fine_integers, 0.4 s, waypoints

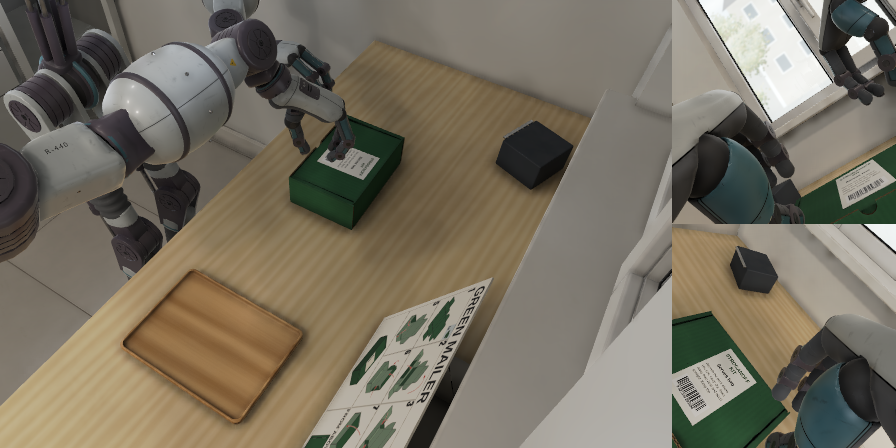R 546 -8 190, 1 1 -100, 94 33 2, 33, tips 19 31 152, 32 84 156, 5 84 155. L 455 173 150, 74 -9 -67, -66 8 -74, 30, tips 21 -33 154, 30 -83 154, 6 -83 155. Base. Camera 868 -728 928, -23 59 -78, 92 39 2
54599,-808,18997,18159,25586,266,3300,1947,3078,15211,3195,8409,15580,461,8426,15494,45495,17307,14988,-16327,18418,-8203,3006,2129,-3273,15370,3001,-8318,15445,550,-8320,15478,0,0,0

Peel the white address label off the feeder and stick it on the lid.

54724,-3146,20397,19050,24950,73,3173,1993,3098,15222,3055,8413,15489,455,8428,15476,45396,17291,14919,-16279,18506,-8230,3051,2151,-3282,15373,2998,-8273,15524,554,-8260,15479,39,2,1
